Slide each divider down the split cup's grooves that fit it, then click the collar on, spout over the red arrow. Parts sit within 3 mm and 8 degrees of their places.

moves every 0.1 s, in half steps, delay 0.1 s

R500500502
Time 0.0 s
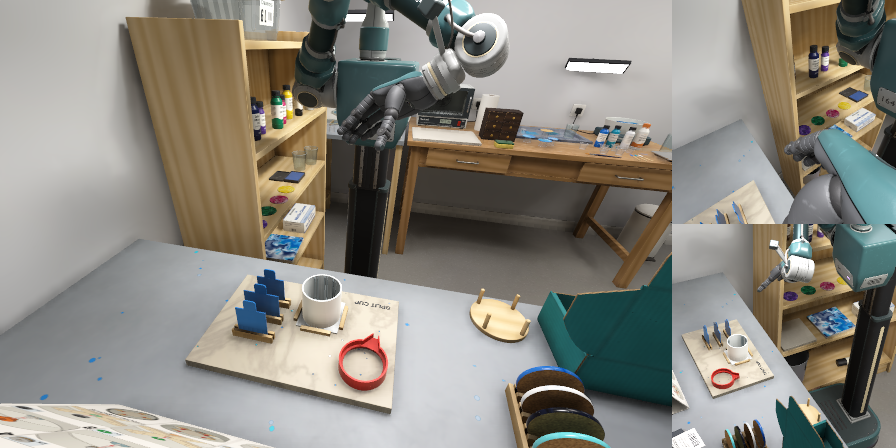C531 R514537388444575465453506588096t515488623i521606624m504606625r487607622l472604602e502471434

hold
Ri501500500r500489501l500498501
Ri502500500m501500500r500458494l502476507
Rm502500500r502437467l506446496
Rm502500500r503452448l507440467
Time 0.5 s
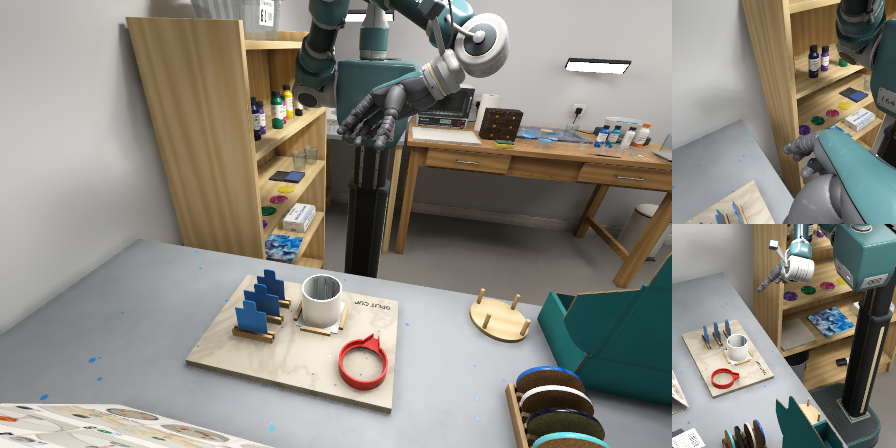C531 R514537388444575465453506588096t515488623i523605624m505606625r487574619l473587608e502471434

Ri501500500l505464455
Rl501491466
Rl500501485
Ri500498501r500500495
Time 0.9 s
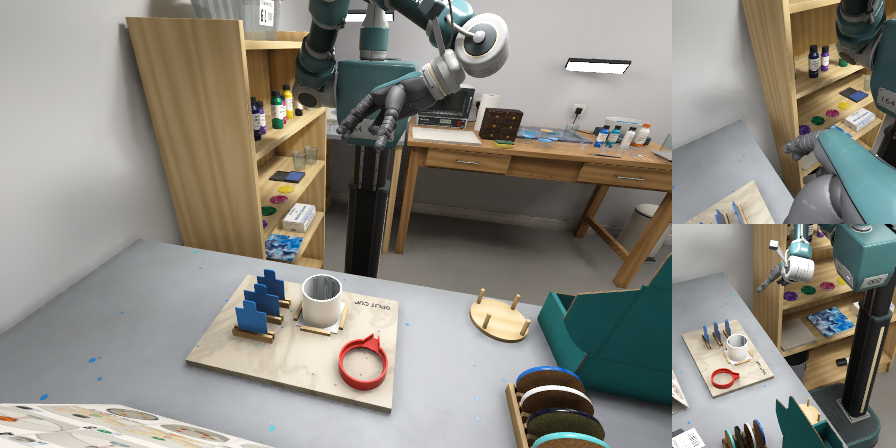C531 R514537388444575465453506588096t515488623i524605624m506606625r490540571l479538563e502471434

R501498504t500506501i500491501m500494500l500501498
R501496504t500511501i500486501m500488500e491504494
Rt500512501i500488500m500488500e488506492
Rt500512500i500490500m500488500
